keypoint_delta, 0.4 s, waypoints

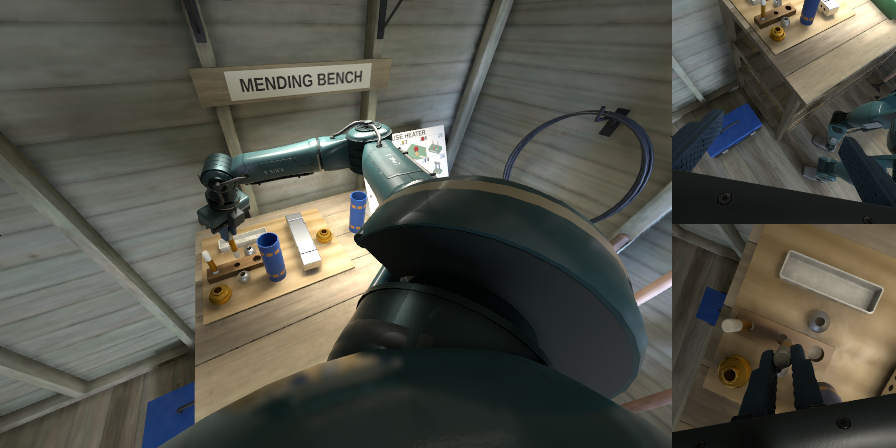R -289 417 437, -27 95 16, 49 0 87, 15. L -425 233 -102, 23 73 65, 93 2 -36, 110. Base. Head -57 41. Camera 578, 0 66 75, 100 0 0

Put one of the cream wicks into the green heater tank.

R616454548517503524526503502 L500500500
